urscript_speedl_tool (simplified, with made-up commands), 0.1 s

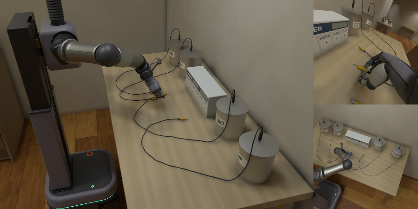R 20 744 1178, 46 88 11, 22 0 -98, 3, tips 14 27 90, 15 47 91, 5 37 56, -9 35 50. Base. Camera 795, -1 56 83, 100 2 0

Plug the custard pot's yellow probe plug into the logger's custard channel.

speedl(in_tool([0.090, -0.190, 0.048, 0.00, 0.00, 0.00]), a=5)
rq_move(255)
set_thumb([0.000, 0.000, 0.000])
set_index([0.000, 0.000, 0.000])
set_middle([0.000, 0.000, 0.000])
set_ring([0.000, 0.000, 0.000])
set_base([0.000, 0.000, 0.00])
